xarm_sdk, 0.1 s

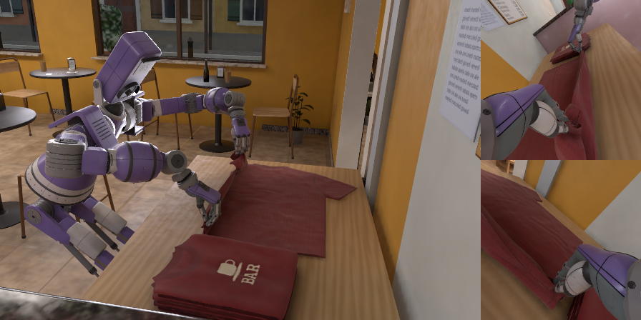R 552 -267 70, 0 0 -100, 99 17 0, 0, tips 13 40 125, 21 49 125, 2 49 125, -13 47 122. L 562 181 138, 0 0 -100, -49 87 0, 0, tips 15 -38 125, 22 -52 126, 4 -49 125, -12 -47 122. Base. Camera 831 -1323 698, -16 92 -36, 98 18 3
right.set_servo_cartesian([552.4, -266.7, 69.6, -180.0, 0.0, 99.7])
right.set_gripper_position(0)
right.move_thumb(12.7, 39.7, 124.8)
right.move_index(21.3, 49.3, 125.3)
right.move_middle(1.7, 49.4, 125.3)
right.move_ring(-12.9, 47.4, 121.6)
left.set_servo_cartesian([561.6, 181.5, 138.4, -179.8, -0.2, -150.7])
left.set_gripper_position(0)
left.move_thumb(15.1, -38.0, 125.1)
left.move_index(21.5, -52.4, 126.3)
left.move_middle(4.4, -49.4, 124.9)
left.move_ring(-12.4, -46.9, 122.0)
base.move(0.0, 0.0, 0.0)

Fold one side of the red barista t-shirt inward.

right.set_servo_cartesian([566.7, -267.3, 63.6, -180.1, 0.1, 99.7])
right.move_thumb(19.3, 75.8, 105.9)
right.move_index(18.5, 27.7, 114.1)
right.move_middle(4.7, 39.3, 120.1)
right.move_ring(-12.9, 47.6, 121.6)
left.set_servo_cartesian([590.0, 182.3, 121.4, -179.8, 0.1, -150.6])
left.set_gripper_position(5)
left.move_thumb(19.6, -74.2, 106.5)
left.move_index(18.6, -28.5, 115.3)
left.move_middle(4.9, -40.6, 119.2)
left.move_ring(-12.4, -46.8, 122.0)
base.move(0.0, 0.1, 0.0)
